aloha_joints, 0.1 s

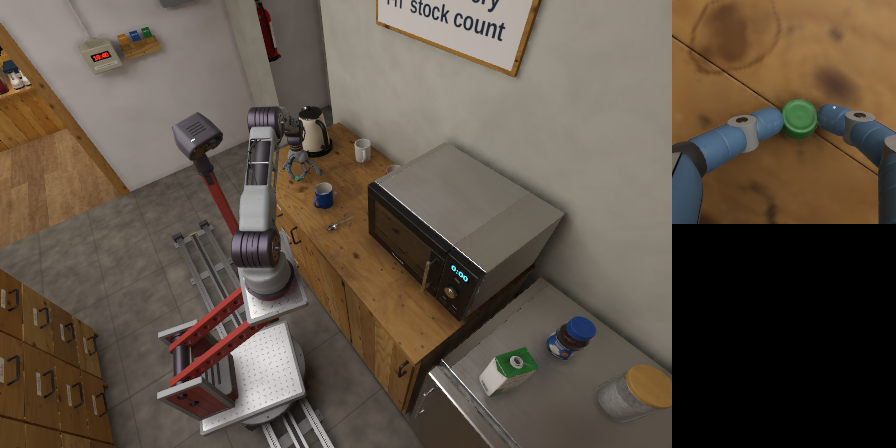R joints -66 56 76 2 56 -76, 500 594 901, -8 -11 -99, -78 63 -1, 22, tips 18 -7 144, 18 30 148, -18 102 129, -18 -101 129. Torso joints 487. Base. Camera 338 -694 1978, 15 64 -75, 94 -33 -9
[-1.150, 0.976, 1.327, 0.031, 0.969, -1.332, 0.17, 0.018, -0.007, 0.144, 0.018, 0.030, 0.148, -0.018, 0.102, 0.129, -0.018, -0.101, 0.129, 0.487, 0.000, 0.000, 0.000]

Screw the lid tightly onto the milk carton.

[-1.150, 0.979, 1.326, 0.031, 0.967, -1.332, 0.05, 0.018, -0.001, 0.141, 0.018, 0.019, 0.146, -0.018, 0.102, 0.128, -0.018, -0.102, 0.128, 0.487, 0.000, 0.000, 0.000]
